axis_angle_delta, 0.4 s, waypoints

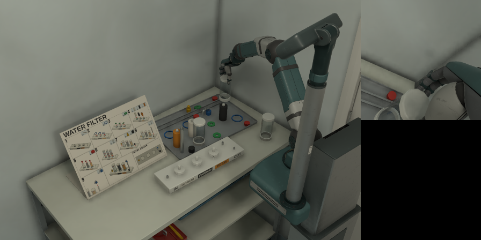R 725 -193 189, 0 0 -100, 95 -30 0, 51, tips 15 12 124, 24 78 125, 6 78 125. Base. Camera -696 1084 1378, 65 -46 -61, -58 -81 -1

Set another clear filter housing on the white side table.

position: -6.8 1.3 4.7; rotation: -0.12 0.35 0.93 0.7; gripper: 3.7; thumb: 0.1 2.0 -0.3; index: -0.1 -1.1 -0.2; middle: 0.0 -1.1 -0.3
